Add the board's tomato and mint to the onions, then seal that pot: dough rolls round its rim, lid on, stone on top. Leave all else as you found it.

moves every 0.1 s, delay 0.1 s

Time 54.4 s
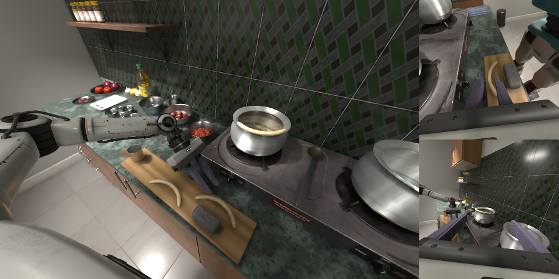C540 R597545248468507594595499532128e580599158 L500616317557570458440500420031e398550309 E523540

hold
hold
L505508497
L510517493
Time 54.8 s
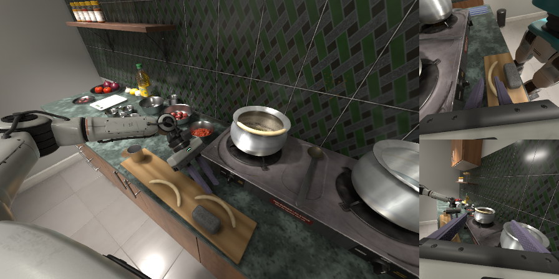C540 R597545248468507594595499532128e580599158 L500616317557571458440500420031e398550309 E523540

L513523490
L514525489500501500500
L511522490
L508516493
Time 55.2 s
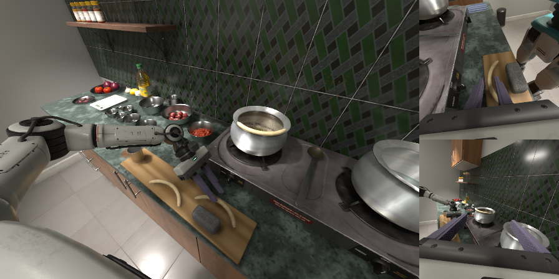C540 R597545248468507594595499532128e580599158 L506626313556570457439500421031e404556310 E523540

L506511496
L504508497
L502504499
hold
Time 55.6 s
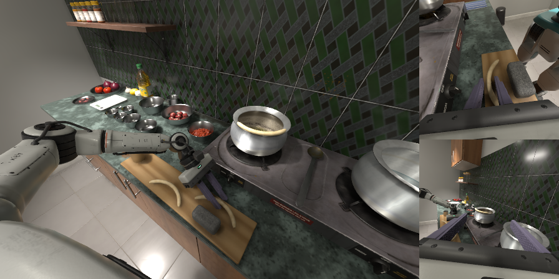C540 R597545248468507594595499532128e580599158 L508631311556570457439500420031e405558311 E523540

hold
L500500500500500500482
hold
hold
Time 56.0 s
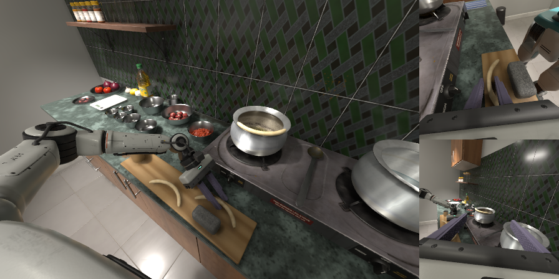C540 R597545248468507594595499532128e580599158 L508631311556571457439500420031e405558311 E523540

hold
hold
hold
hold
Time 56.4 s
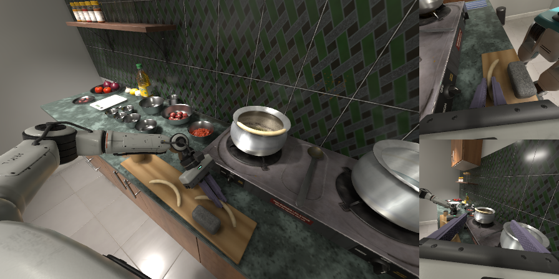C540 R597545248468507594595499532128e580599158 L508631311557570457440500420015e405558311 E523540

hold
L500491500e500492502
L500480501
L501467505
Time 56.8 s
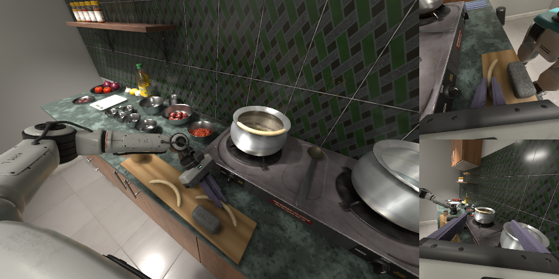C540 R597545248468507594595499532128e580599158 L508630311556570457439500420014e405557311 E523540

L503455509500499500500
L506446515500495500500
L507441521500491500500
L509440527500488500500
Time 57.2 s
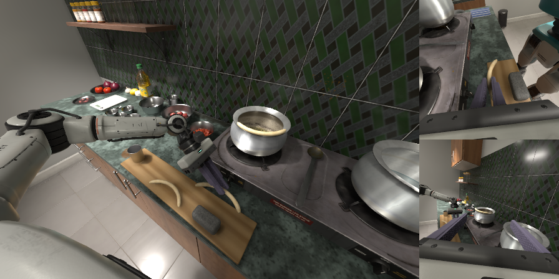C540 R597545248468507594595499532128e579599158 L509611315558571459442500418014e403549312 E523540

L511442530499485500500e500476502
L512445535499481500500e501475502
L513448540500479500500e504475502
L514451544500477500500
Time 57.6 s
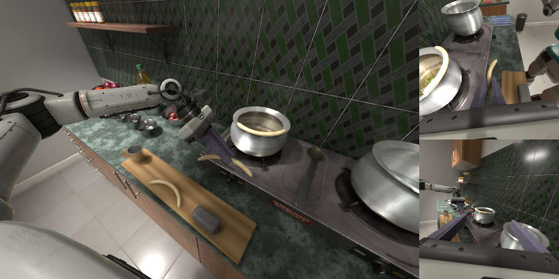C540 R597546248468507594595499532128e579599158 L514586329565571474463500407013e403539312 E523540

L515455548500474499500
L515460552500472499500
L514467554500471500500
L514474555500470500500
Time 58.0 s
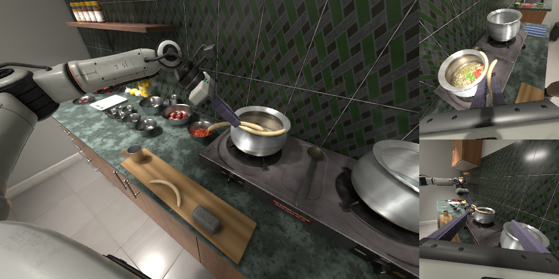C540 R597545248468507594595499532128e580599158 L520566350571571500500500400013e407529314 E523540

L514482555501470500500e524477504
L513492555501470500500e530479505
L512502554501471500500e533485505
L511514548501474500500
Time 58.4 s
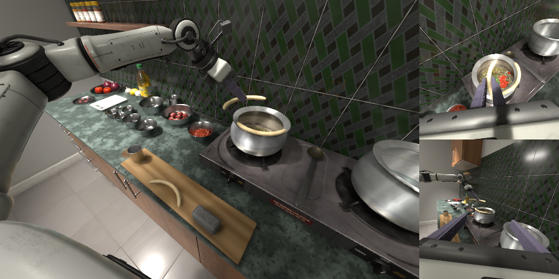C540 R597545248468507595595499532128e580599158 L527557377562571534549500413013e423518317 E523540

L509523539501479500500
L505525527500487500500
L502522515500494500500
L501513506
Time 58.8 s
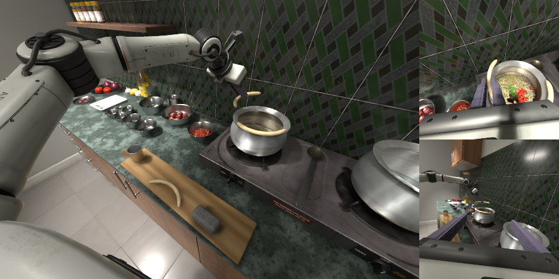C540 R597545248468507595595500532128e579599158 L530564391551571548569500427013e432519318 E523540

L501505501
hold
hold
hold
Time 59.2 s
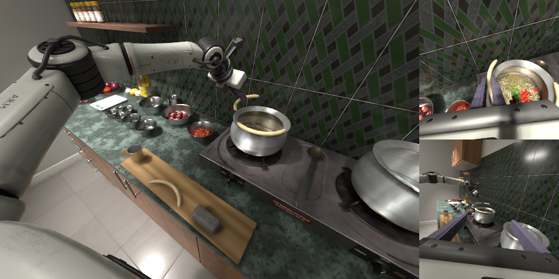C540 R597545248468507594595499532128e579599158 L530568392550571549570500429013e433520319 E523540

hold
hold
hold
hold
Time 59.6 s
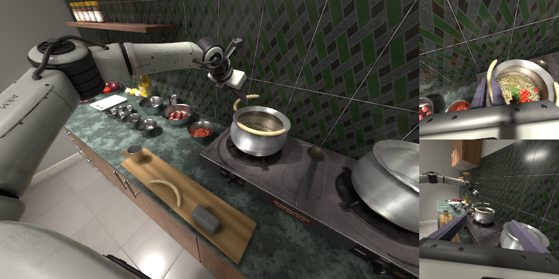C540 R597545248468507594595499532128e580599158 L530568392550571549570500429013e433520319 E523540

hold
hold
hold
hold
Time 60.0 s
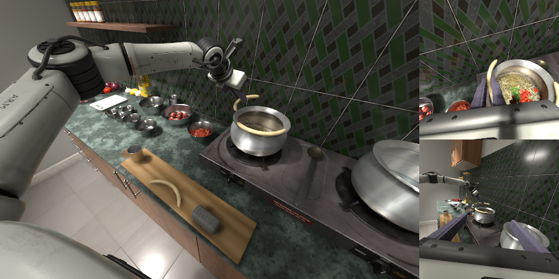C540 R597545248468507594595499532128e580599158 L530568392550571549570500429013e433520319 E523540

hold
hold
hold
hold
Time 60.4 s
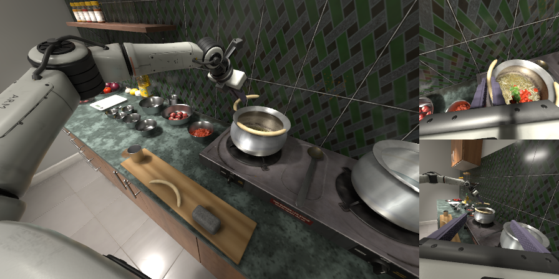C540 R597545248468507594595499532128e580599158 L530568392550571549570500429013e433520319 E523540

hold
hold
hold
hold
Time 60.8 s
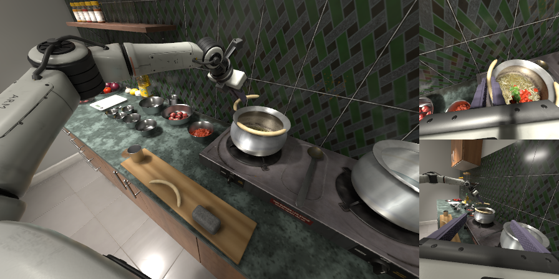C540 R597545248468507594595499532128e580599158 L530568392550571549570500429013e433520319 E523540

hold
L501507500
L502513500500501500500
L502516500500502500500
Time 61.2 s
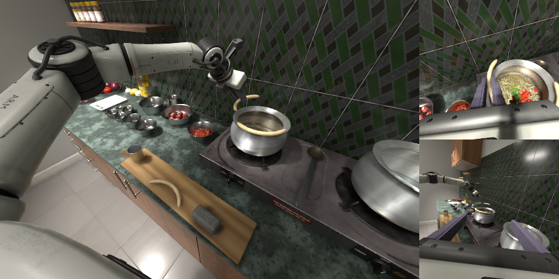C540 R597545248468507594595499532128e580599158 L531569392550571549570500429013e433520319 E523540

L501514500
L500511500
L500508500
L500506500
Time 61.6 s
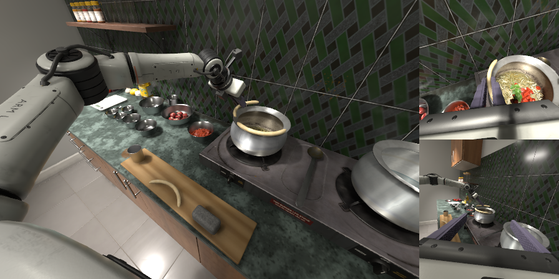C540 R597545248468507594595499532128e580599158 L531575392551571548569500427013e433523320 E523540

L500505500
L500504500
L500503500
hold
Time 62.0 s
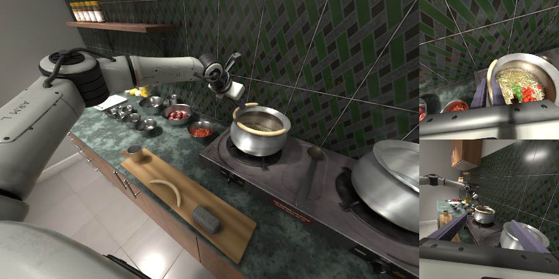C540 R597545248468507594595499532128e580599158 L531577392551571548569500427013e433524320 E523540

L500500500500500500513
hold
hold
hold
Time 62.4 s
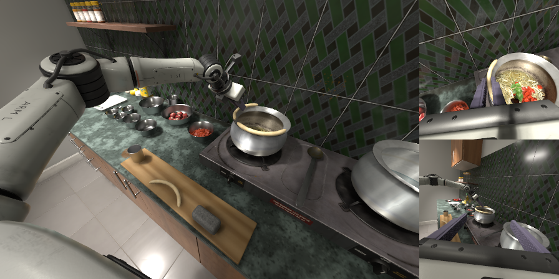C540 R597545248468507594595499532128e580599158 L531578392551571548569500427026e433525320 E523540

hold
hold
hold
hold
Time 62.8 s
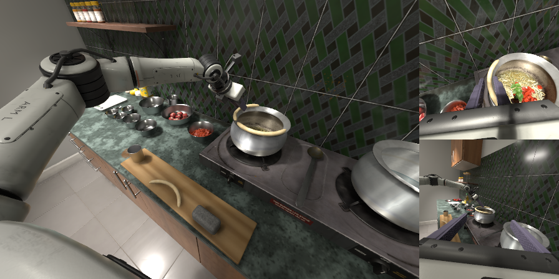C540 R597545248468507594595499532128e580599158 L531578392551571548569500427026e433525320 E523540

hold
hold
hold
hold
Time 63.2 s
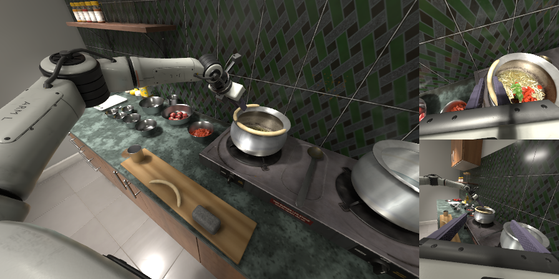C540 R597545248468507594595499532128e580599158 L531578392551571548569500427026e433525320 E523540

hold
hold
hold
hold
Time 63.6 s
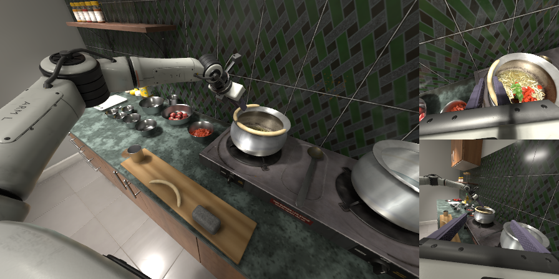C540 R597545248468507594595499532128e580599158 L531578392551571548569500427026e433525320 E523540

hold
hold
hold
hold
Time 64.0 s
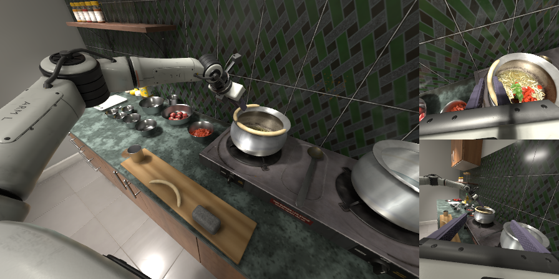C540 R597545248468507594595499532128e580599158 L531578392551571548569500427026e433525320 E523540

hold
R489501505500495500460 L500490500
R478503511500490500460 L498478499
R470504515500487500460 L491469499501500499500
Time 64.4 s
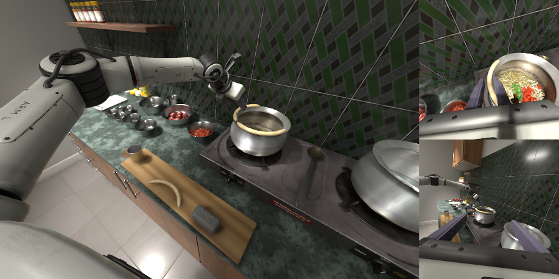C540 R594546250463507593593500537128e581599159 L531574392551571549569500427026e433523319 E523540

R463505518500483500500 L481469499
R453506522500479499460 L462481498501499498500e464491492
R447509525499477499460 L446496497501499498500
R444511527498477499460 L437501497501499499500
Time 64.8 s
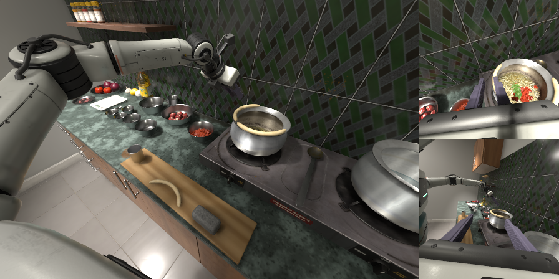C540 R579548257442507581582499558088e586598163 L522564392552569550569500428026e423519317 E523540

R444513528498478498460 L435499496501499499500
R445515527498480497460 L436496495
R445516527498482497475 L436494496500500500500
R446518529498485497500 L436492496500500500500
